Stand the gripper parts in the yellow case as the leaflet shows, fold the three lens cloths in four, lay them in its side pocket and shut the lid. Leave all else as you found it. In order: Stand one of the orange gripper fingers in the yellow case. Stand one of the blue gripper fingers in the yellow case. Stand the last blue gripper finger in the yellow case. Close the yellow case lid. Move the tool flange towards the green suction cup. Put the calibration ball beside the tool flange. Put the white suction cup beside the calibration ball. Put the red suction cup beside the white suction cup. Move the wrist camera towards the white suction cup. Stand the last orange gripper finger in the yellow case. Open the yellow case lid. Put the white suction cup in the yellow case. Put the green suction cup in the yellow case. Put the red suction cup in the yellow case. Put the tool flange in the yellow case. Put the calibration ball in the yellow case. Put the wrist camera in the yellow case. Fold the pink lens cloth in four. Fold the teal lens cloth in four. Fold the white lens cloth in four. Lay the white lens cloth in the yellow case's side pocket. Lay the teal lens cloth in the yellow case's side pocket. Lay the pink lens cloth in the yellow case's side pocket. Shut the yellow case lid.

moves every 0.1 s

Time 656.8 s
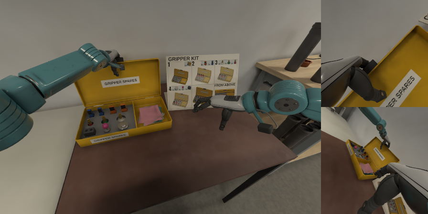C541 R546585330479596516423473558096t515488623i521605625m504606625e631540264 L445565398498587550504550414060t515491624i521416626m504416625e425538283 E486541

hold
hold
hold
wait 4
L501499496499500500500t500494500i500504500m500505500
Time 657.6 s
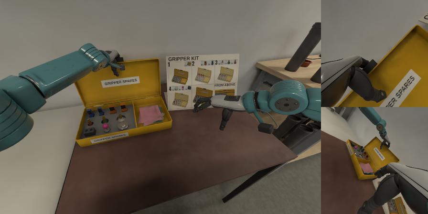C541 R546585330479596516423474558096t515488623i521605625m504606625e631540264 L445565397497587550504550413059t515490624i521416626m504416625e425538283 E486541

L502497491
L503495487498500499500t500495500i500505500m500505500
L505495484497500499500i500502500m500501500
L505494482496500500500t501487498i500509499m500503499
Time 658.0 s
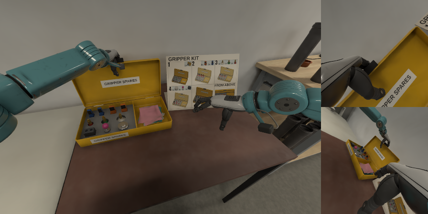C541 R546585330479596516423474558096t515488623i521605625m504606625e631540264 L447563392498588547505547412049t515484624i521419626m504421625e419536281 E486541

L505494482496500500500t502476495i500516497m500506498
L504495482495500499500t502474494i499518497m500508498
L504497482495500499500t499510502i500497501m500499501e489491495
L504497482496500500500i500490502
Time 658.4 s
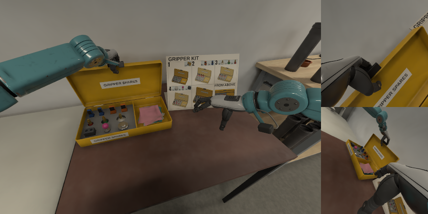C541 R546585330479596516423474558096t515488623i521605625m504606625e631540264 L449561384498591542505542409029t516471623i521428625m504425624e414533279 E486541

L505497482496500500500i501488502
L505496482495500500500i501494500
L505496482495500500500
L505497482495500500500i500500499
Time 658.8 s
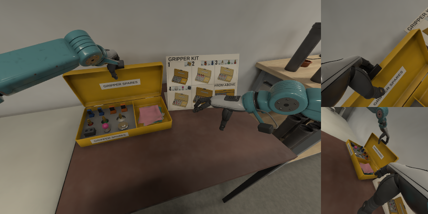C541 R546585330479596516423474558096t515488623i521605625m504606625e631540264 L451560376498593536505536407047t515483625i522419626m504423625e410531277 E486541

L505499482496500500500i500503500
L505500482496500500500i500504500
L505500482497500500500
L505501482498500500500i499503500e492495495
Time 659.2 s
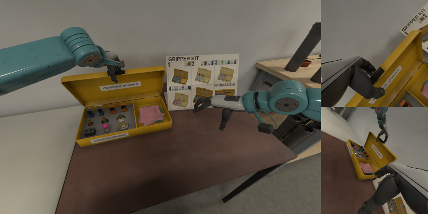C541 R546585330479596516423474558096t515488623i521605625m504606625e631540264 L453559368498595532505532405046t515483625i522422625m504423625e407529275 E486541

L504503482
L505506482i500501500
L504506482
L505507482500501500500
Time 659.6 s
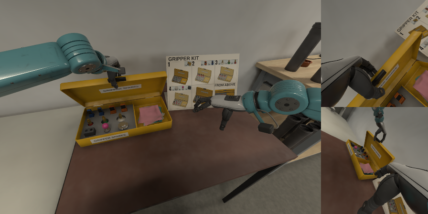C541 R546584330479596516423474558096t515488623i521605625m504606625e631540264 L455561360498595531505531405045t515483625i521423625m504423625e403529273 E486541

L505508483502500500500
L505509483503500500500
L504510483503500500500
L504511484504500500500
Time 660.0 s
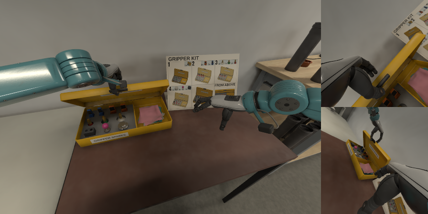C541 R546584330479596516423474558096t515488623i521605625m504606625e631540264 L457565353498593536505536407045t515483625i521423625m504423625e399532271 E486541

L504513485504500500500e492506495
L504513485505500500500
L503513486506500500500
L503515486506500501500
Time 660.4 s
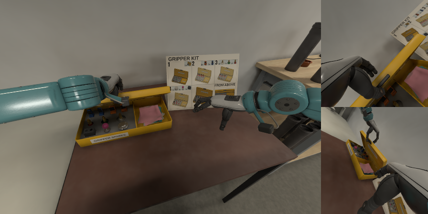C541 R546584330479596516423474558096t515488623i521605625m504606625e631540264 L459571347498590544505544410045t515483625i521423625m504423625e396535269 E486541

L503516487507500501500
L503516487508500500500
L503516488508500500500
L503516488508500501500
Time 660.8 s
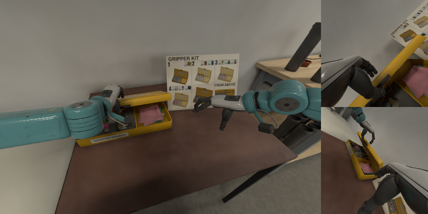C541 R546584330479596516423474558096t515488623i521605625m504606625e631540264 L460577342498584554505554416046t515483625i521423625m504423625e394542267 E486541

L503517489508500501500e499515498
L503516490508500500500e500514498
L503514491507500500500
L502512493505500500500t500499499
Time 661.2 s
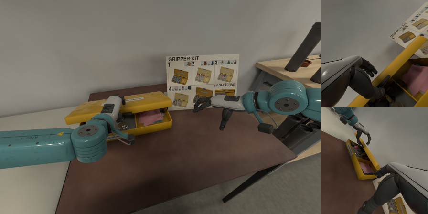C541 R546585330479596516423474558096t515488623i521605625m504606625e631540264 L461583338497578563504563422046t515484625i521423625m504423625e394549267 E486541

L502509496503501500500
hold
L500500499501500500500
Lt500499500
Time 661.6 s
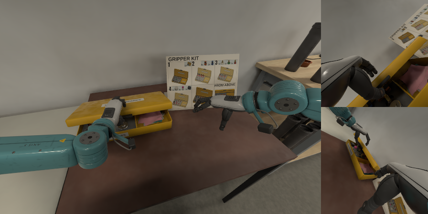C541 R546585330479596516423474558096t515488623i521605625m504606625e631540264 L462585337498576565504565424046t515484624i521423625m504423625e394552266 E486541

L500500500
hold
Lt500498501
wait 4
L500502500
L500504499501500501500t501497499
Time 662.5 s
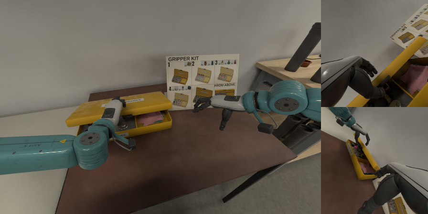C541 R546585330479596516423474558096t515488623i521605625m504606625e631540264 L462586337497576565504565424046t515484625i521423625m504423625e394552266 E486541

L500506498502500501500
L501506498502500500500
L501505498502500500500t500499500
L501505498502500500500
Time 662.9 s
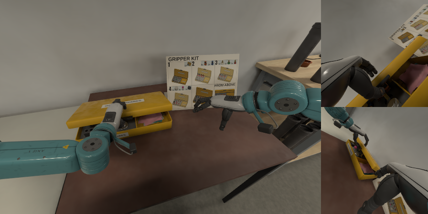C541 R546585330479596516423474558096t515488623i521605625m504606625e631540264 L462588337497574567504567426044t516482624i521423625m504423625e395554266 E486541

L501506498502500500500
L501506498502500500500
L500505498502500501500
L500505498502500501500t500499500
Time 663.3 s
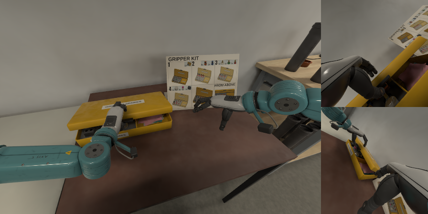C541 R546585330479596516423474558096t515488623i521605625m504606625e631540264 L462590336496572570503570428045t516483624i521423625m504423625e395557265 E486541

L501505498502500500500e501502501
L501506498502500500500t499499500
L500505499502500500500
L500506498502500500500
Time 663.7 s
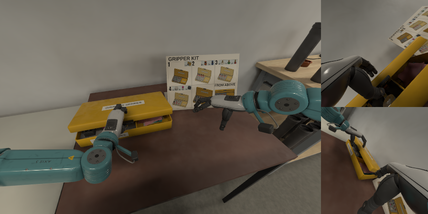C541 R546585330479596516423474558096t515488623i521605625m504606625e631540264 L462592335496570572503572430045t515483624i521423625m504423625e395558265 E486541

L500505498502500500500t500499500
L500505499502500500500
L500505499
L500506498502500500500
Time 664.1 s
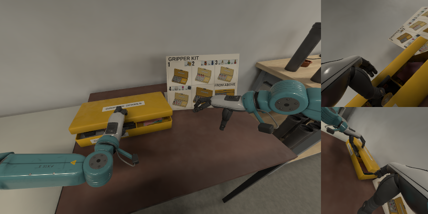C541 R546585330479596516423474558096t515488623i521605625m504606625e631540264 L462594334496568574503574432045t515483624i521423625m504423625e396561265 E486541

L501506499
L501506499502500500500
L500505499
L500505499502500500500
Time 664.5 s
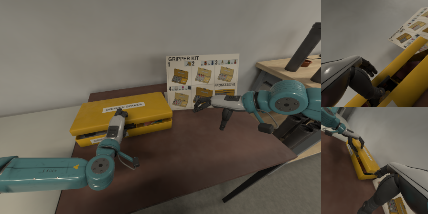C541 R546585330479596516423474558096t515488623i521605625m504606625e631540264 L463597334496566575503575434045t515483624i521423625m504423625e396563264 E486541

L500505499502500500500
L500506499502500501500
L500506499502500501500e503502501
L501505499502500500500
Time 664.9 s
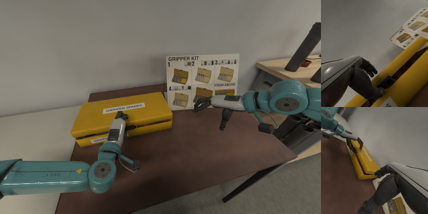C541 R546585330479596516423474558096t515488623i521605625m504606625e631540264 L463599334496563577503577437046t515484624i521423625m504423625e397565264 E486541

L501505499502500500500
L500506499502500500500
L500505500
L500505500501500500500
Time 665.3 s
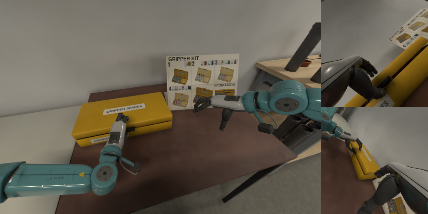C541 R546585330479596516423474558096t515488623i521605625m504606625e631540264 L463602334496561579503579439046t515484624i521423625m504423625e398567264 E486541

L500505499502500500500
L500506499502500500500
L500506500502500500500t501497499
L500506500
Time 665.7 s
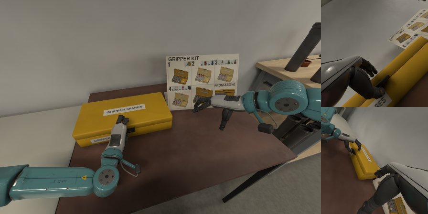C541 R546585330479596516423474558096t515488623i521605625m504606625e631540264 L463604333496559581503581441044t515482624i521423625m504423625e399569264 E486541

L500506499t500499500
L501505500t500501501
L500504500t500502501
hold
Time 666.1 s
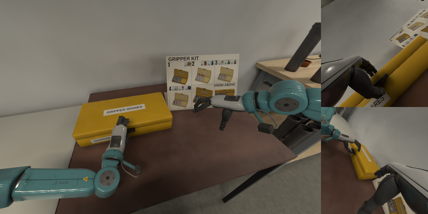C541 R546585330479596516423474558096t515488623i521605625m504606625e631540264 L463605333496558581503581442047t515483625i521422625m504421625e399570263 E486541

L500503500m500502500
Li500502500
Li500503500m500503500
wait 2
Lm500504500
Li499504500
hold
L500503501496501500500i500504499m500504499
L500502501493501500500
L500502500489502501500m500504499e495488503
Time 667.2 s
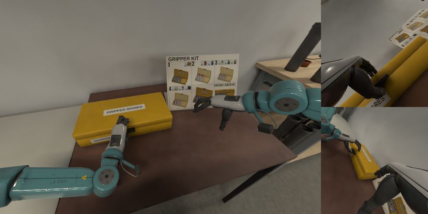C541 R546585330479596516423474558096t515488623i521605625m504606625e631540264 L463605334496561579502579439046t515484625i521423625m504422625e398569264 E486541

L500502500487502501500
L500503500485502501500
L500504501485503501500i500503500m500505500
L500504501485503501500e495482503
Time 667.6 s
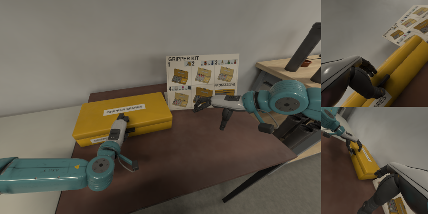C541 R546584330479596516423474558096t515488623i521605625m504606625e631540264 L463603333498574568499568426046t515484625i521423625m503422625e396563265 E486541

L500505501484503500500t500502499i500501500m501503500
R500501501 L500506501484503500500t499507499i500494500m501497501
L500507501483503501500t499513499i501486500m501489501
L500508501483503501500t500517500i501479500m501482501
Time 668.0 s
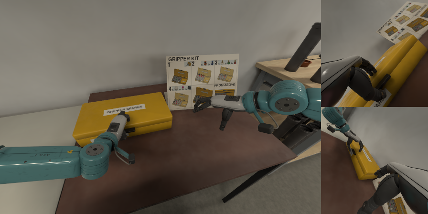C541 R546584330479596516423474558096t515488623i521605625m504606625e631540264 L463603333499585552496552415062t515492624i521416625m504414625e394555266 E486541

L500506502484503501500t500517500i501476498m501479500
L499505501484502500500t500515499i500478495m501479499e501481505
L500503501485502500500i500486495m501485499
L500501501485503501500i500494497m501492499
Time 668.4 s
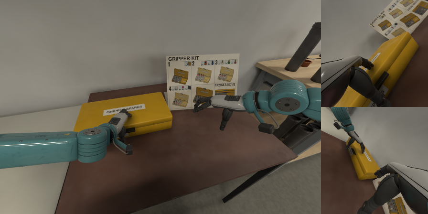C541 R546584330479596516423474558096t515488623i521605625m504606625e631540264 L463604332500594534493534406096t515512623i522387621m505385623e394548267 E486541

L500500501485503501500i500502501m500499501
L500502500485503500500i500505502m500505502
L501504500484502500500i500507503m500509503
L501506499483502501500i500508503m500512503
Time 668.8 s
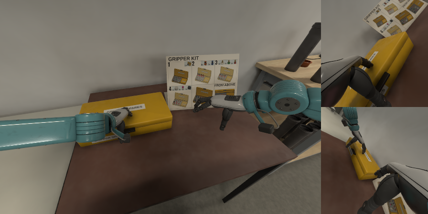C541 R546584330479596516423473558096t515488623i521605625m504606625e631540264 L463602333501598517489517402096t515513623i521387621m504380622e395542269 E486541

L500509497483503501500i500510503m501514504
L500511489485503501500i500512504m501517505
L500512479i500513504m502519505e499495499
L497510474495501501500i501515505m503524506e493497494
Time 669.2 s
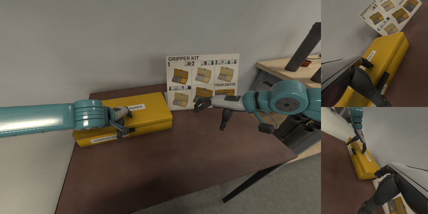C541 R546585330479596516423474558096t515488623i521605625m504606625e631540264 L463600330500600507487507401096t515513623i520391622m503380621e396537269 E486541

L493507475501501501500i501517505m502526506
L489504480505500501500i500516504m501524504
L488500486507500501500m500519502
L488497489509500501500m500512501
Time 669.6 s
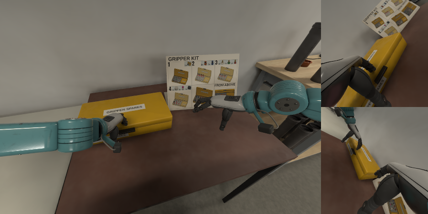C541 R546585330479596516423474558096t515488623i521605625m504606625e631540264 L460599322500598519486518403092t515513623i521407627m505404626e389539263 E486541

L489493491510499501500m500502500
L490491491511499501500i500490498m499489499
L490492491512500501500i500486497m499486499
L489492492513500501500i500488497m499489499e489506486
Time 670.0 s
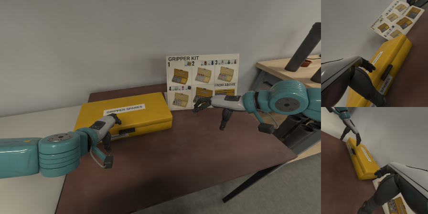C541 R546584330479596516423474558096t515488623i521605625m504606625e631540264 L455596319498594535486534407096t515513623i521401626m505399626e384542257 E486541

L489492492513500501500i500494498e490506486
L489491491513500501500
L488490491513500501500
L483491490508502501500
